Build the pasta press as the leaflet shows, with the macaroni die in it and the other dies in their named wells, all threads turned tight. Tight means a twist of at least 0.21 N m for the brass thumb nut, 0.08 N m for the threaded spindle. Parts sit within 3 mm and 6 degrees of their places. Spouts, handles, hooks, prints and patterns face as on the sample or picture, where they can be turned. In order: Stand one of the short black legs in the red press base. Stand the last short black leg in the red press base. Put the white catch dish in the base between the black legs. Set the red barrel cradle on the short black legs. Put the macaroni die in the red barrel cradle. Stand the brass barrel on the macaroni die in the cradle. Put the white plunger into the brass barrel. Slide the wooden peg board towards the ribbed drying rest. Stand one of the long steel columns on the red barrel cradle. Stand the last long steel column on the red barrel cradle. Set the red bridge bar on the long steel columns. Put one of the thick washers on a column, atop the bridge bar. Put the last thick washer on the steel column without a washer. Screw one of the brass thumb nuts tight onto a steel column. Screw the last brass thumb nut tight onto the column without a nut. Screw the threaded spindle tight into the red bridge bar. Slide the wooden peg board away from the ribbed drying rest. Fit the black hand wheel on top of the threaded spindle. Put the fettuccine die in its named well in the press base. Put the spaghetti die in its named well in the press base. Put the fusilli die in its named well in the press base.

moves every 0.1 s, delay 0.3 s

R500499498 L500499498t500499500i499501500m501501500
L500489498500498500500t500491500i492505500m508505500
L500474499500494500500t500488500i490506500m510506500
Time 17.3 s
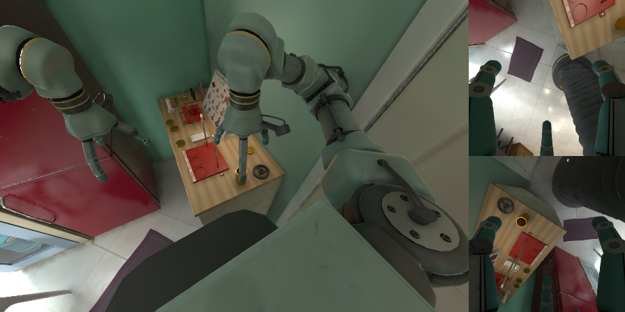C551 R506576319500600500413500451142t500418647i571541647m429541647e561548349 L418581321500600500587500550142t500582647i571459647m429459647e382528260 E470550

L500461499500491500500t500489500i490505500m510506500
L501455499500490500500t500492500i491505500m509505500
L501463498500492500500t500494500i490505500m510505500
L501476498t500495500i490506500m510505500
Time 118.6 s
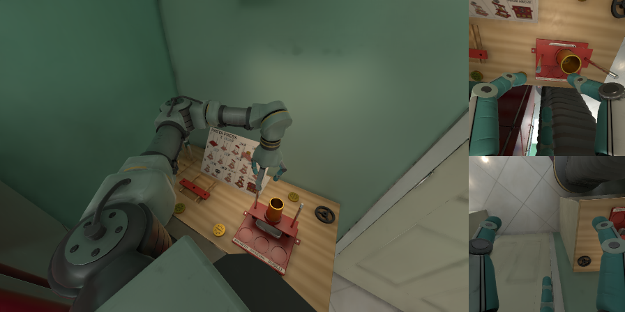C540 R618597244500600500459500591142t500418647i571541647m429541647e633558178 L524603345500600499600500506071t500544646i538478646m462478646e455548357 E544539

L416499529500494501500
L417499529500494501500
L416502529500494500500
L417508528500494500500
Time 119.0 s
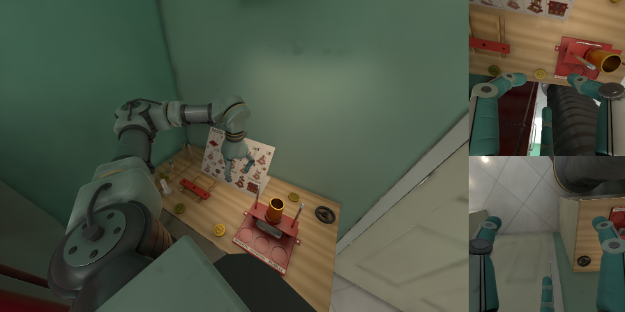C540 R618597244500600500459500591142t500418647i571541647m429541647e633558178 L498603355500600499599500513071t500544646i538478646m462478646e428548350 E544539

L418515528500494500500
L420523527501495501500
L423531526501495501500
L426539525501495501500
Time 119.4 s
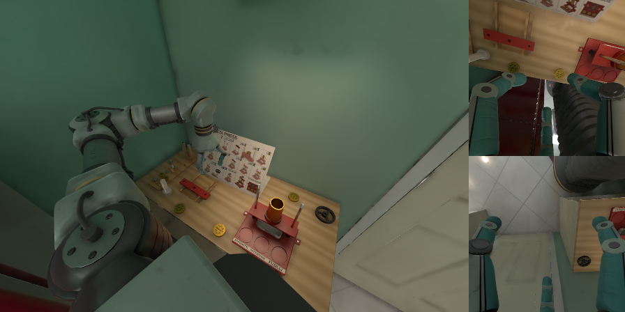C540 R618597244500600500459500591142t500418647i571541647m429541647e634558178 L472603365500600499598500519071t500544646i538478646m462478646e407550337 E544539

L428544524501494500500
Re500500500 L430547524501494500500e487505484
L430548523501494500500e492505489
L431549523501494500500e499507498
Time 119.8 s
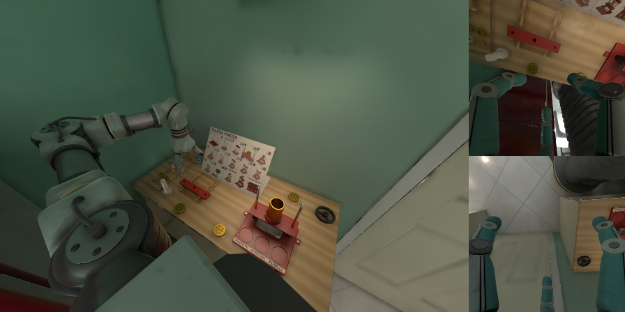C540 R618597244500600500459500591142t500418647i571541647m429541647e634558178 L447613374500600499597500525071t500544646i538478646m462478646e396552326 E544539

L431549522501494501500e504506505
L434549522501495501500
L442548519501495501500
L459545513
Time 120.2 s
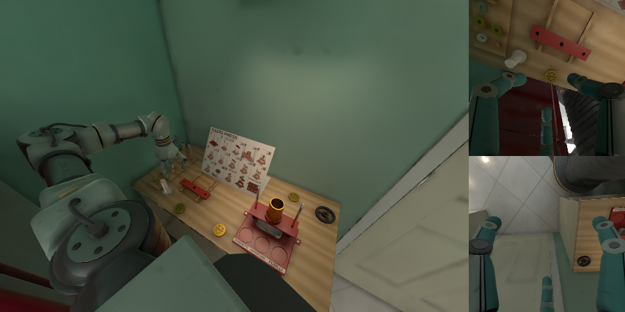C540 R618597244500600500459500591142t500418647i571541647m429541647e634557178 L425629382501600499595500531071t500544646i538478646m462478646e392553322 E544539

L476538507
L490524503
L496511500
hold
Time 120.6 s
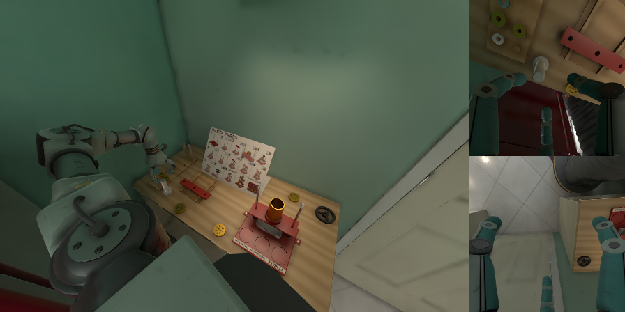C540 R618597244500600500459500591142t500418647i571541647m429541647e634558178 L407645388501600498593500536071t500544646i538478646m462478646e396555326 E544539

hold
hold
hold
hold
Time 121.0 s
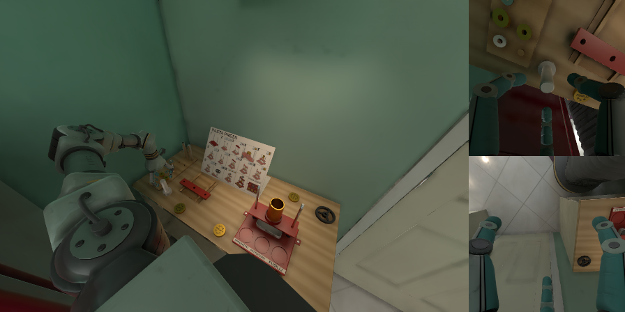C540 R618597244500600500459500591142t500418647i571541647m429541647e634557178 L404651389500600499593500537071t500544646i538478646m462478646e399556329 E544539

hold
L502498498
L503498498
hold
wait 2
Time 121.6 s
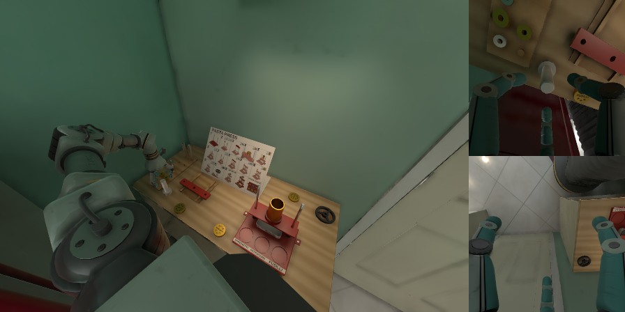C540 R618597244500600500459500591142t500418647i571541647m429541647e634557178 L404651389500600499593500537071t500544646i538478646m462478646e399556329 E544539

L499500498t500498500i498501500m502501500
L498502497501500500500t500490500i491505500m509506500
L498506497t500488500i490506500m510506500
L499510498t500489500i490506500m510506500
L500514499t500499500i499501500m501500500
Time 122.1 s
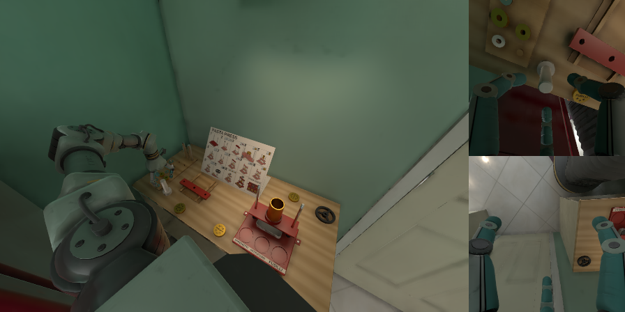C540 R618597244500600500459500591142t500418647i571541647m429541647e634558178 L405651389500600499593500537071t500544646i538478646m462478646e399556329 E544539

L500515499t500495499i493504498m507504498
Lt500497500i497501500m502501500
L500505498i496502500m503502500
Li500500501m500500501
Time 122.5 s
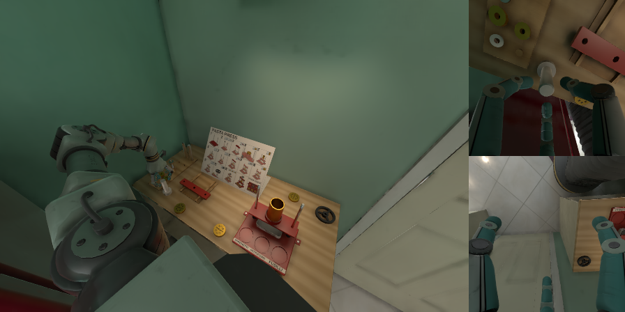C540 R618597244500600500459500591142t500418647i571541647m429541647e634558178 L404655389500600500593500537048t500532646i528484646m472484646e400556330 E544539

Lt500494498i492505497m508505497
Lt500498500i499501500m502501500
Lt500496499i494503498m505503498
Lt500500502i501500502m499499502
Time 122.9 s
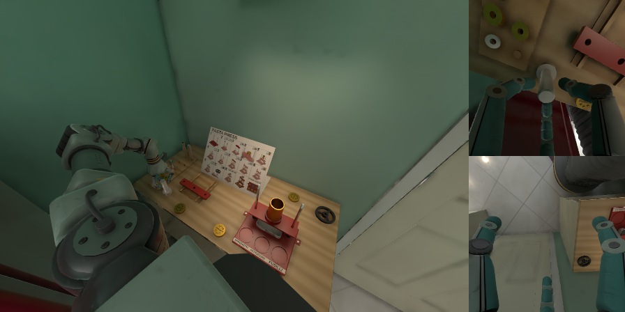C540 R618597244500600500459500591142t500418647i571541647m429541647e634557178 L404658389500600500593500537042t500529646i525486646m475485646e401556332 E544539

Lt500492501i493504501m507504501
Lt500499500i498501500m502501500
Lt500491496i488507495m512507495
Lt500496500i497502500m503502500
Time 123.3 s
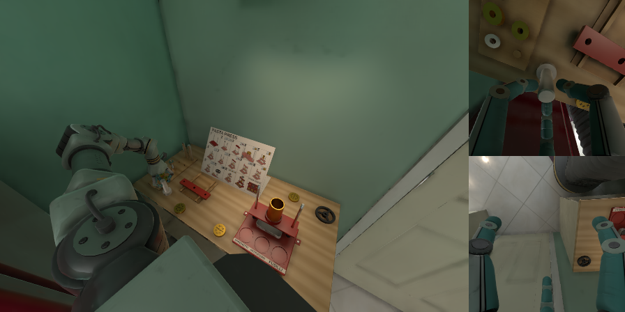C540 R618597244500600500459500591142t500418647i571541647m429541647e634557178 L404658389500600500593500537033t500525646i521488646m479488645e402556332 E544539

Lt500500501i502499501m497498501
Lt500497499i495503498m504502498
Lt500491495i486508492m513508493
L500496499t500488494i483510490m516510491
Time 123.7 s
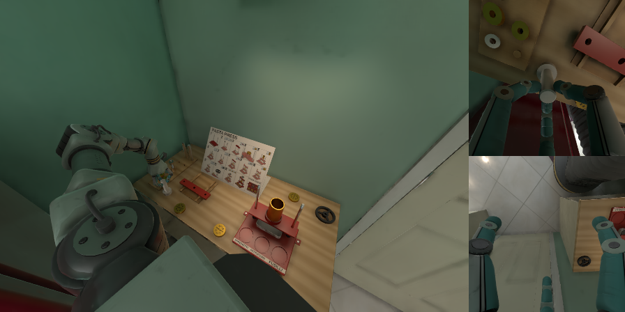C540 R618597244500600500459500591142t500418647i571541647m429541647e634557178 L404658389500600500593500537023t500520646i516491646m483490645e402556332 E544539

L501483499t500492496i488507493m511507494
L504467497500501500500m511506495
L515451493500505499500i489506494
L527440488500509500500
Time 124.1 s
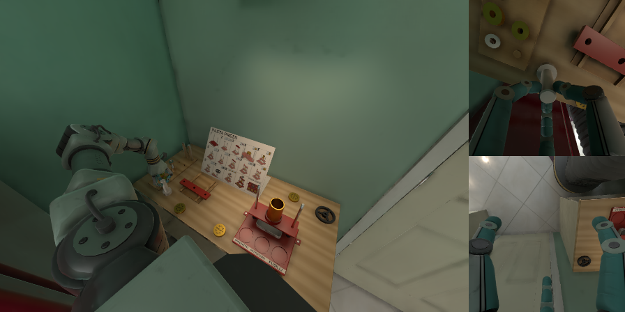C540 R618597244500600500459500591142t500418647i571541647m429541647e634557178 L404658389500600500593500537020t500519645i515492645m484491645e402556332 E544539

L540434484501514500500t500490495i487507493m513507493
L547432482501516501500t500488494i485508491m515508492
L551432481500518501500t500487494i483510490m517509491
L553433480500518500500t500487494
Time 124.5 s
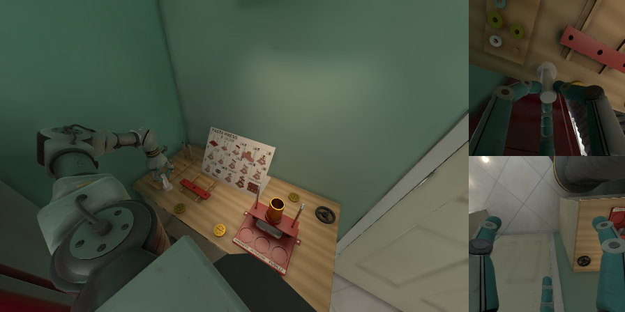C540 R618597244500600500459500591142t500418647i571541647m429541647e634557178 L410643386501600500595499531021t500519645i515492645m484491645e396554325 E544539

L553434479500518500500
L553434478500518500500
L553434478500518500500
L554435478499519500500
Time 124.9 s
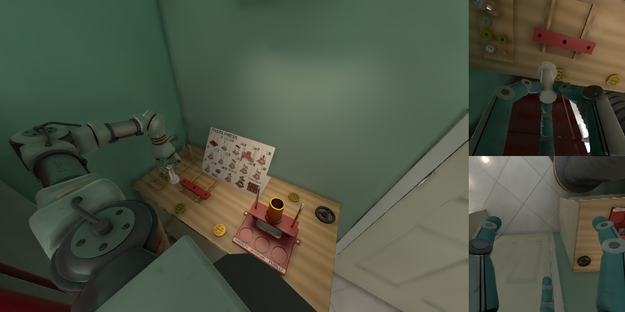C540 R618597244500600500459500591142t500418647i571541647m429541647e634558178 L426622381500600500599500512020t500519645i515492645m485491645e391552320 E544539

L556437478499519500500
L558439477499519500500
L563446475499519500500
L568455473500519500500
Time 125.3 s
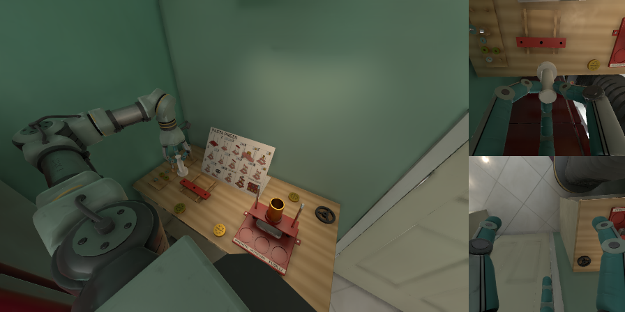C540 R618597244500600500459500591142t500418647i571541647m429541647e634558179 L443602375500600501600500492020t500519645i515492645m485491645e393549323 E544539

L573468471500519500500
L577479469500519500500e555498541
L579488468499519500500e561495540
L580493468499519500500e565495538
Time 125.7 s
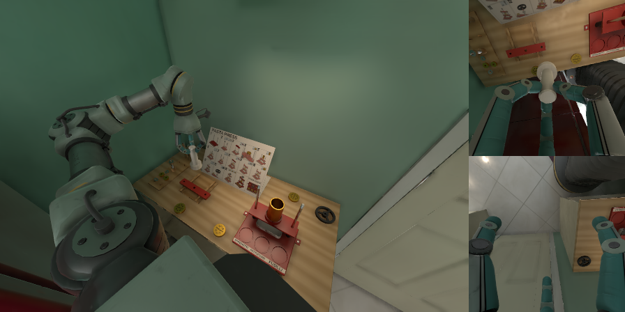C540 R618597244500600500459500591142t500418647i571541647m429541647e634557178 L463586368500600501596500471020t500519645i515492645m485491645e403549333 E544539

L580496468500519500500e572499536
L580498469500518499500e577499531
L581498468500518499500e579495526
L580499468500518499500
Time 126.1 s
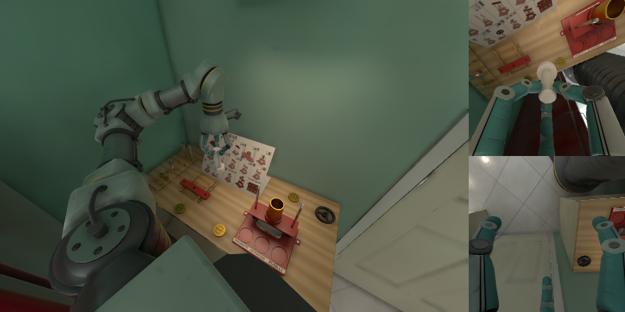C540 R618598244500600500459500591142t500418647i571541647m429541647e634557178 L488582358500600500588500452020t500519645i515492645m485491645e420548346 E544539

L580498468500518500500
L580499469500519500500i482509490m515510491
L577507470500521500500
L571517472500522499500
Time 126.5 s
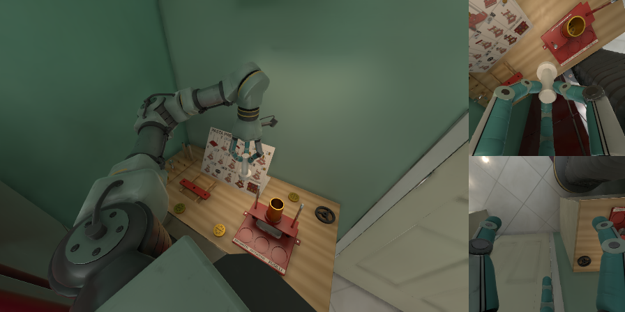C540 R618598244500600500459500591142t500418647i571541647m429541647e633558178 L514582349500600500576500435020t500519645i515492645m485491645e444547355 E544539

L551538479500521499500
L530556487500519499500e530537497
L512560494500513499500e511544498
L503551498e503539498
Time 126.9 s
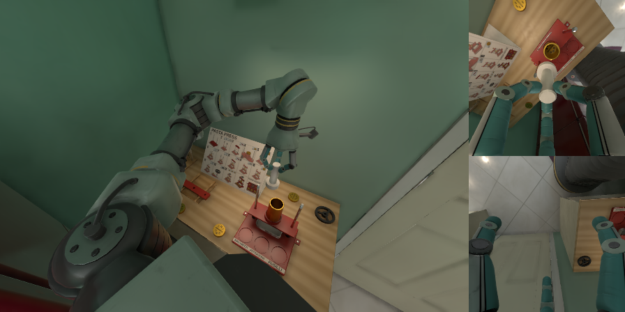C540 R618598244500600500459500591142t500418647i571541647m429541647e633558178 L538585340499600500560501420020t500519645i515492645m484491645e470546357 E544539

L499531499e498524499
L498516499
hold
hold
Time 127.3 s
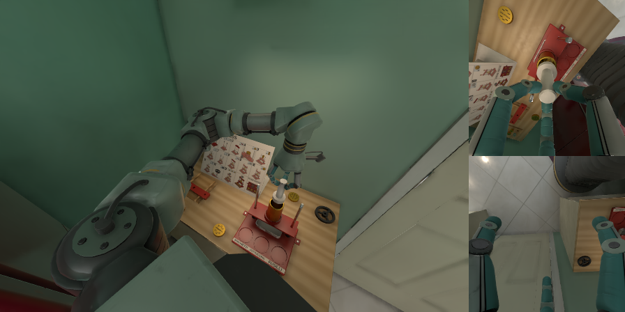C540 R618597244500600500459500591142t500418647i571541647m429541647e633557178 L543603338500600500548500412020t500519645i515492645m484491645e477557356 E544539

hold
hold
hold
hold
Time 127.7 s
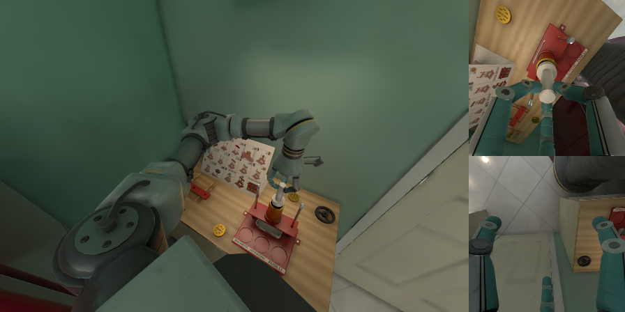C540 R618597244500600500459500591142t500418647i571541647m429541647e633557178 L543605338500600500547500412020t500519645i515492645m484491645e476560356 E544539

L498498500
L497498500
hold
Lm516508491
L498499500
hold
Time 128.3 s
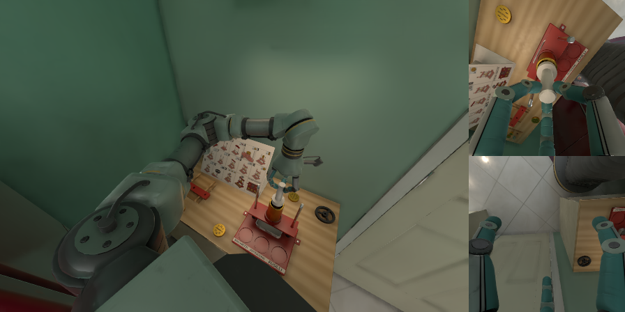C540 R618597244500600500459500591142t500418647i571541647m429541647e633557178 L543605338500600500548500412020t500519645i515492645m484491645e476560356 E544539

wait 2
L499499500
L500501500499500501500
L501503501498500501500
L502505501
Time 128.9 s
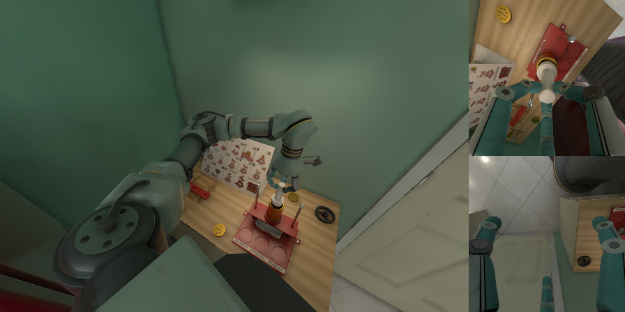C540 R618597244500600500459500591142t500418647i571541647m429541647e633557178 L543606338500600500547500412020t500519645i515492645m485491645e476560356 E544539

L501505500
L500505500
L499505499
L499505499
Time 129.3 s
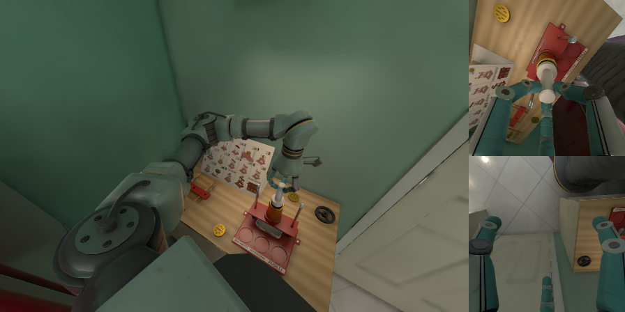C540 R618597244500600500459500591142t500418647i571541647m429541647e633557178 L543607338499600499547499412020t500519645i515492645m485491645e476560356 E544539

L499506499
L499505499
hold
hold
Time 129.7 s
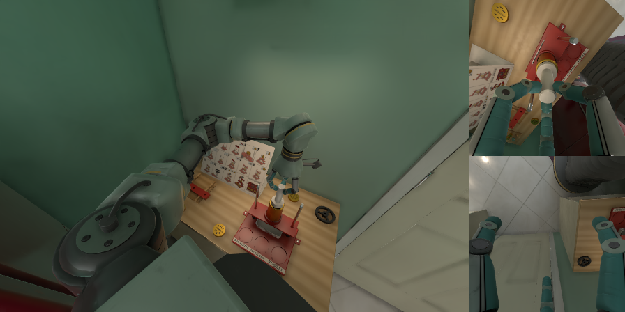C540 R618597244500600500459500591142t500418647i571541647m429541647e633557178 L543609338499600498548499412020t500519645i515492645m485491645e476562356 E544539

hold
hold
L498513500
L498527500
L498541500500500501500
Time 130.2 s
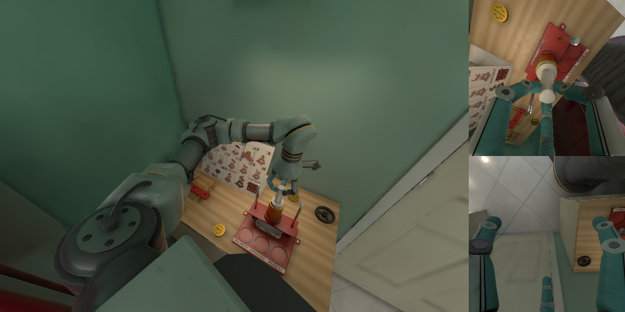C540 R618597244500600500459500591142t500418647i571541647m429541647e633557178 L543610338499600498548499412020t500519645i515492645m485491645e476562356 E544539

L498546499
L498540499
L498530499
L499517499
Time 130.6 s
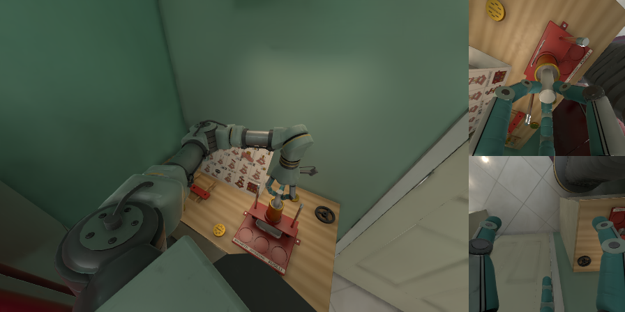C540 R618597244500600500459500591142t500418647i571541647m429541647e633557178 L543619338499600498548499412020t500519645i515492645m485491645e476566356 E544539

L499508499
hold
hold
hold
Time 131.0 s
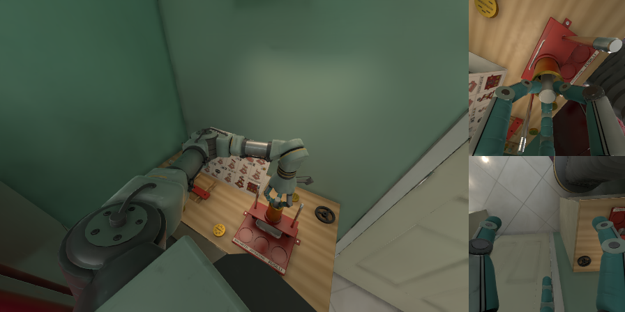C540 R618597244500600500459500591142t500418647i571541647m429541647e633557178 L543629338498600498547499412020t500519645i515492645m485491645e475573354 E544539

Lt500490495i487508492m512507494
Lt500496499i495503498m504502499
Lt500501500i501500500m499500500
Lt500502500i502499500m498499500
Lt500503500i502498500m498499500
